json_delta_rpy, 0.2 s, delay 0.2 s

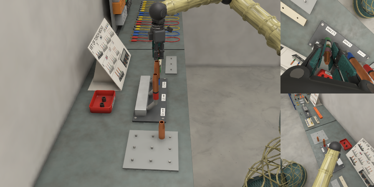R 690 -434 197, 1 0 -100, -16 99 0, 17. Base. Camera 825 870 879, -2 -82 -58, -100 6 -5

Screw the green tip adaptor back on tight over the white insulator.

{"arm": {"position": {"x": 0.5, "y": 0.8, "z": -5.2}, "grip": 0.00}}
